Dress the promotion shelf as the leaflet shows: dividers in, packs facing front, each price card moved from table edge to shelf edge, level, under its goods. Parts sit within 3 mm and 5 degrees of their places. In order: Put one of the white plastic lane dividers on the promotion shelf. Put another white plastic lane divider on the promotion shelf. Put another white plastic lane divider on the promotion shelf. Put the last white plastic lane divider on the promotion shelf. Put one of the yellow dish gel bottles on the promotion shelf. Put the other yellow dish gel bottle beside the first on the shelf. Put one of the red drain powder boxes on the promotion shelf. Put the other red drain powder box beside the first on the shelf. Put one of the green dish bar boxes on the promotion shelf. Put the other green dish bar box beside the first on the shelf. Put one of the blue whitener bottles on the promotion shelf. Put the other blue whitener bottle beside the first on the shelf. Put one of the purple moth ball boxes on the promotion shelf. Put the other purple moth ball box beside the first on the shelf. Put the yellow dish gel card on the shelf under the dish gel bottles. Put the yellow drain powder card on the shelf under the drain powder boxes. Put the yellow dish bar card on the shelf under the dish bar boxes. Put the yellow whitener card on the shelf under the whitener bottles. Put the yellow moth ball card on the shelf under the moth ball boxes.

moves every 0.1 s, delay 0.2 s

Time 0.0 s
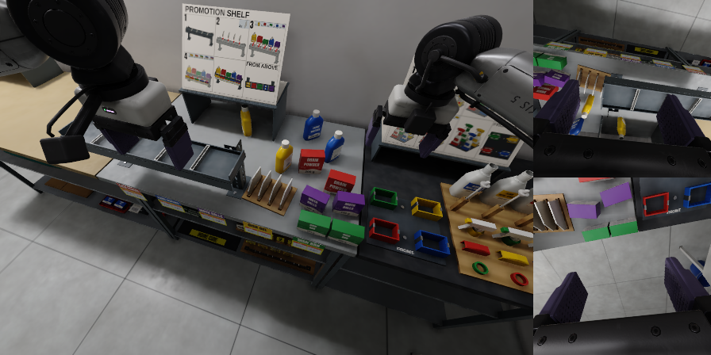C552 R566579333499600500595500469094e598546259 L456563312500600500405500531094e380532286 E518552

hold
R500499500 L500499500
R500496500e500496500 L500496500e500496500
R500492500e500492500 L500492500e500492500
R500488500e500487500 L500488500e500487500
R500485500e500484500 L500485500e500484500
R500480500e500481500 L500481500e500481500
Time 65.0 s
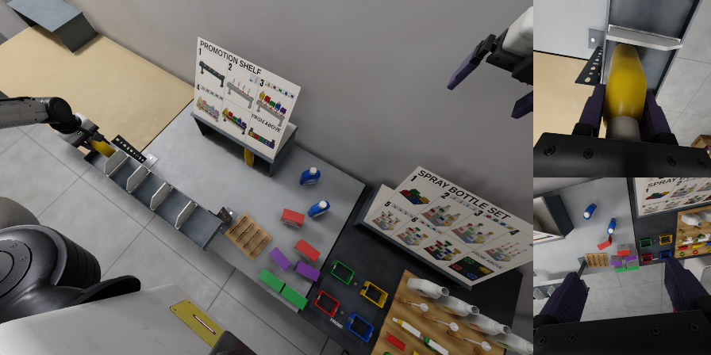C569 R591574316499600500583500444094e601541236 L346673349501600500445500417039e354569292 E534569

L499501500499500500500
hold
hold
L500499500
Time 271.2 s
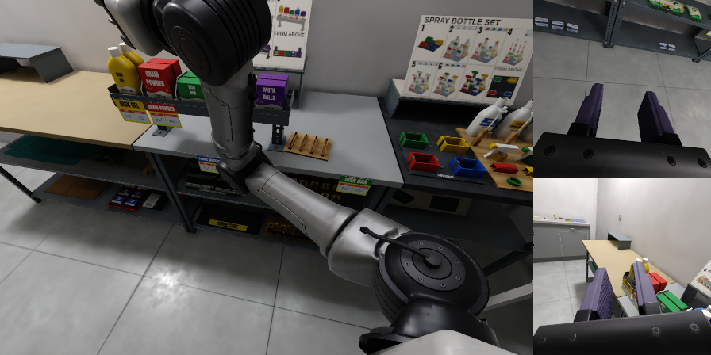C546 R451509337422488562562466571028e487588343 L438639048463546419407487535044e504553073 E431546

R471516480500506507500e506492506
R472515479502505510500e504491504
R474515479503504512500e503492504
R477516479504503513500e503492504
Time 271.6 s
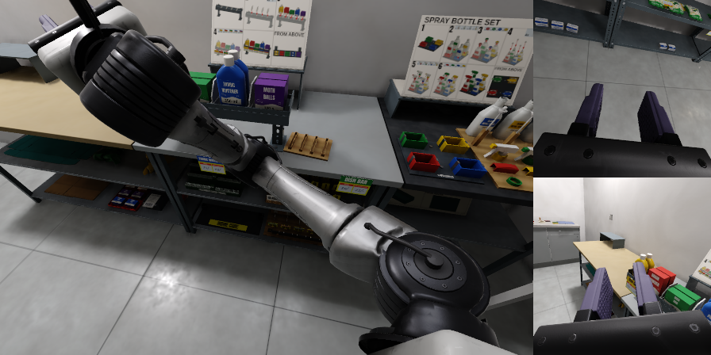C546 R438517329430484570571471564028e491586347 L438639048463546419407487535044e504553073 E431546

R478517479505501513500e502493503
R479519479506499513500e502494503
R481522481507497513500e504493504
R483523483508496512500e504492503
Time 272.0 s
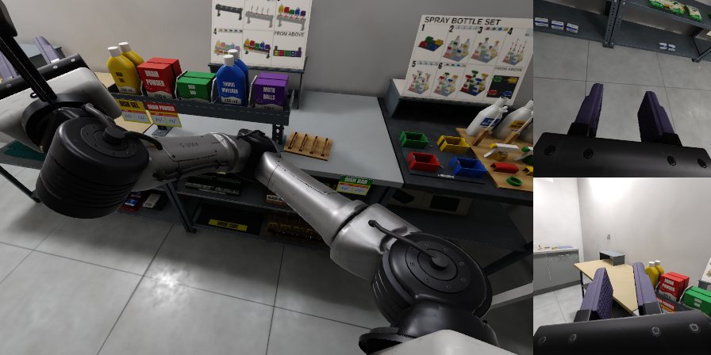C546 R428524320438467571578481560028e492582348 L438639048463546419407487535044e504553073 E431546

R485524484508495511500e504494504
R486527484508493510500e504494504
R488529486508492509500e503495502
R491528488508491508500e505494504
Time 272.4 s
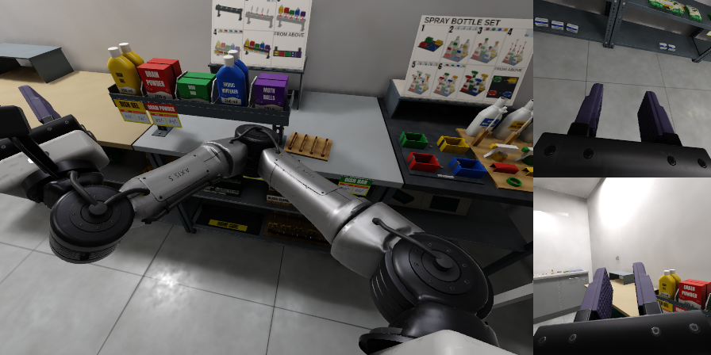C546 R421534313441448563577488563028e493579349 L438639048463546419407487535044e504553073 E431546

R492530490508490507500e506495505
R493530491508490505500e506496505
R495529492508490504500e504494503
R496529494507489503500e505496503
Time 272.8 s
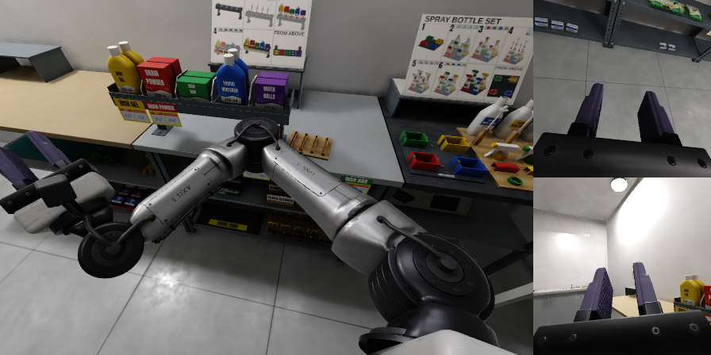C546 R417546308441435548569489571028e495577351 L438638048463546419407487535044e504553073 E431546

R497529495506489502500e505496504
R499528496506489502500e504495503
R500527497506490501500e504497503
R501523498505491500500e505496502
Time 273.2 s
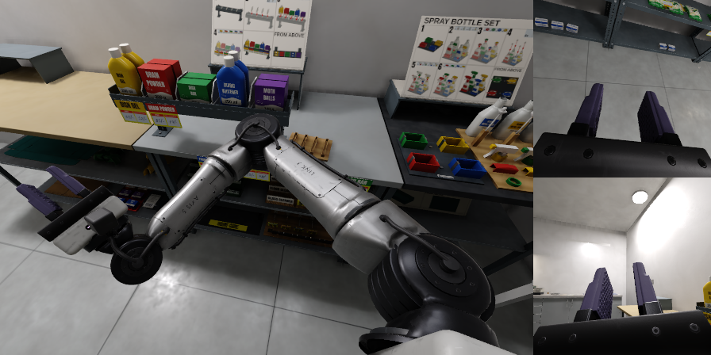C546 R416559306438428531558484580028e497575352 L438639048463546419407487535044e504553073 E431546

R501523499504491499500e504496503
R501521500504492499500e503497503
R502519500503493499500e503499502
R503517500503494499500e503499502
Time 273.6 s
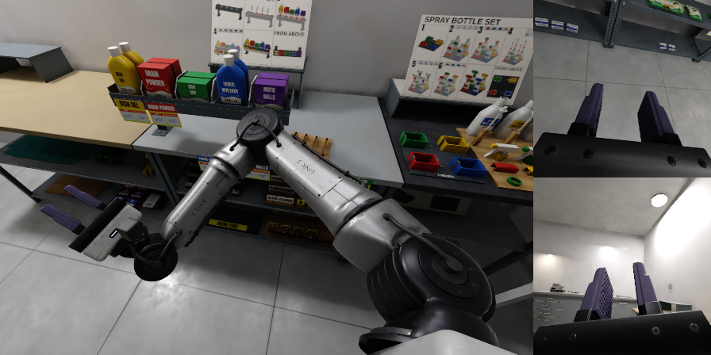C546 R416569305435426517547479586028e498574353 L438639048463546419407487535044e504553073 E431546

R502514500502495498500e503499502
R501511500502495499500e503498502
R501508500501496499500e502499502
R501505500501498499500e501499500
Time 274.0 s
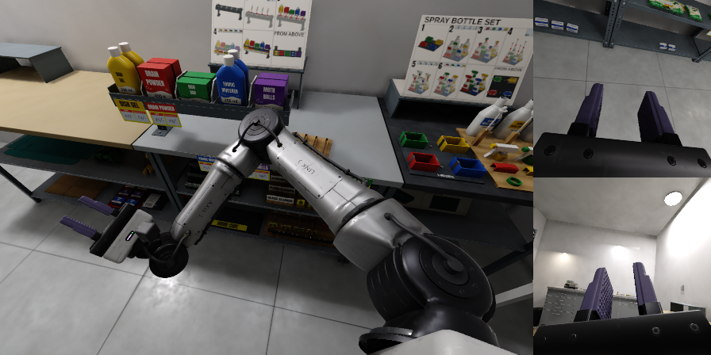C546 R417576305432427509539474589028e499574354 L438639048463546419407487535044e504553073 E431546

R501502500
R500501500
hold
hold
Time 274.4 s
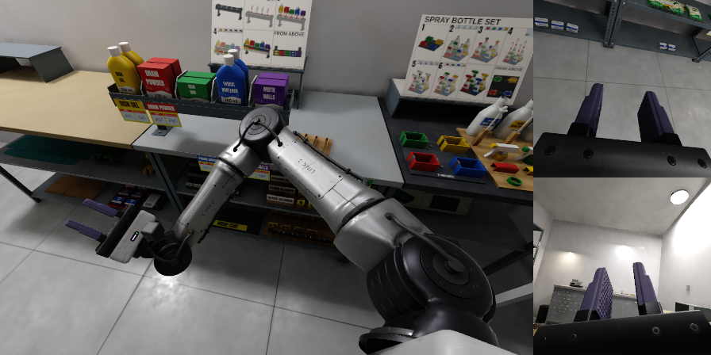C546 R418578305431427506536473589028e500573354 L438639048463546419407487535044e504553073 E431546

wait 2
R499501498
R497502496500499499500
R495503493499498498500e498505499
R493503491499498497500e498510498 Le500501500
R492504488499498496500e497511498
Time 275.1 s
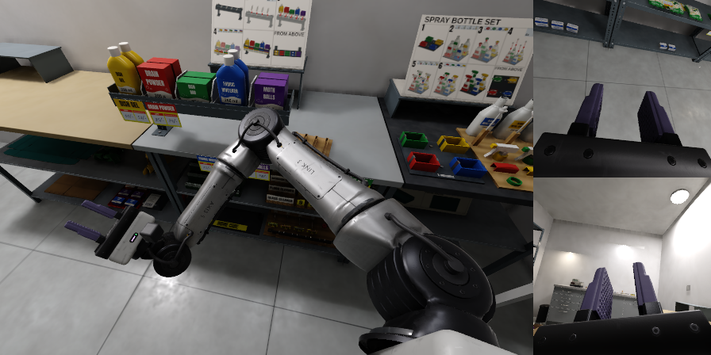C546 R417578304431428505535473590028e499573354 L438639048463546419407487535044e504553073 E431546

R491505486499498496500e497513498
R490506484499497496500e495515496
R489506482499496495500e495518495
R488507480499495494500e495521494
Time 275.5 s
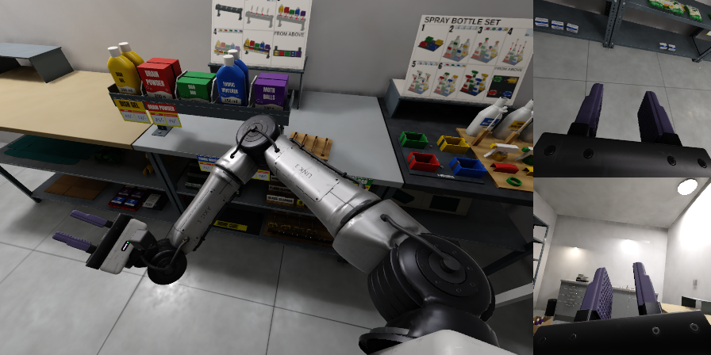C546 R414580300428431505532473591028e498578353 L438639048463546419407487535044e504553073 E431546

R488508479498495493500e495523493
R488507479497495493500e495524492
R488506478497495493500e496525492
R488507478498494493500e496527490
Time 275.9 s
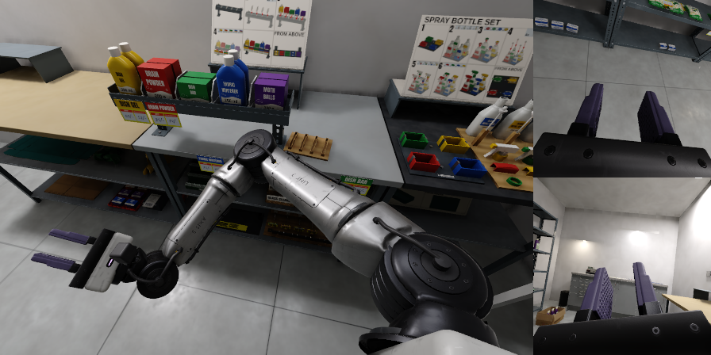C546 R409583291422438501523473593028e495587350 L438639048463546419407487535044e504553073 E431546

R488507479497494493500e498531489
R489506480496493494500e500534488
R490506483496493494500e502535487
R491506486496493493500e504536486
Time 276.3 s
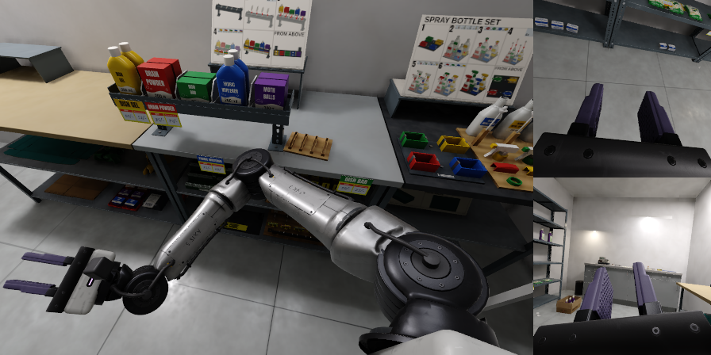C546 R403586282416446497512475596028e494599346 L438639048463546419407487535044e504553073 E431546

R492506489495493494500e507538485
R493506493494493494500e509539483
R493507499494493495500e512539482
R495508504494494496500e515539481
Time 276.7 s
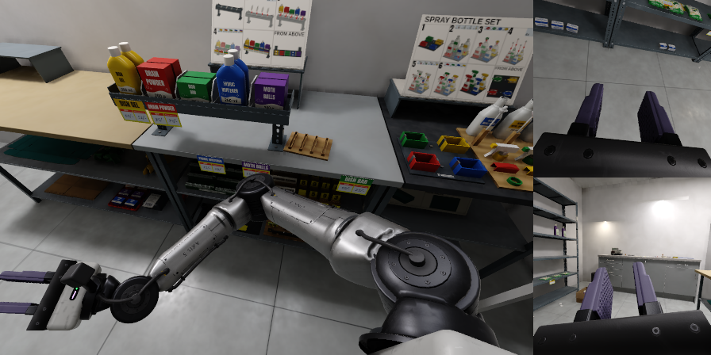C546 R400588276412453492502480598028e495614340 L438639048463546419407487535044e504553073 E431546

R497510510494495496500e518540479
R500513516493495497500e522540478
R502516523493496498500e525539477
R505519529493497498500e528537475
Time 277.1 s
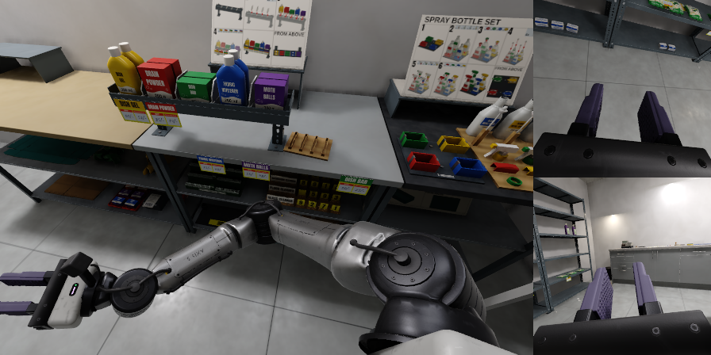C546 R397591276410459487491489599028e501631332 L438639048463546419407487535044e504553073 E431546

R509523534493498499500e531536473
R514528539494499500500e535534472
R520533544494501500500e537532471
R526537548494502500500e539530470
